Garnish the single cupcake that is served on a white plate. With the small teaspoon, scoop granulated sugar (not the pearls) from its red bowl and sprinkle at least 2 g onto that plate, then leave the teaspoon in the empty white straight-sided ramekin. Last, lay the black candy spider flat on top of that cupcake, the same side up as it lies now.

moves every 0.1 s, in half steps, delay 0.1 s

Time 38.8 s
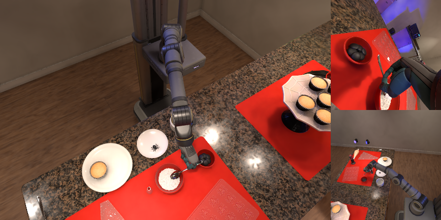C558 R523693309478597489555503416000t514533590i516543591m506536557e511651413

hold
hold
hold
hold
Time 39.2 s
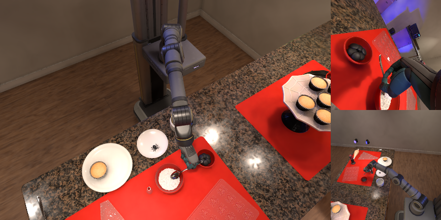C558 R523693309478597489555503416000t514533590i516543591m506536557e511651413

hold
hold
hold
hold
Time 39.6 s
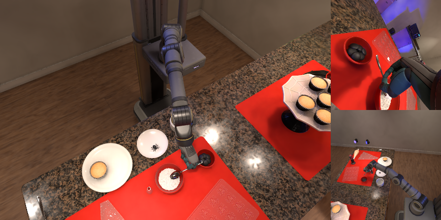C558 R523693309478597489555503416000t514533590i516543591m506536557e511651413

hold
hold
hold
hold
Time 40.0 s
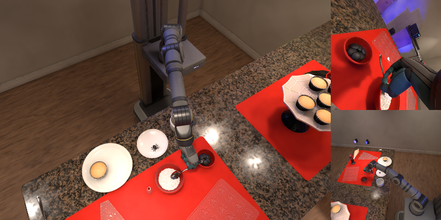C558 R523693309478597489555503416000t514533590i516543591m506536557e511651413

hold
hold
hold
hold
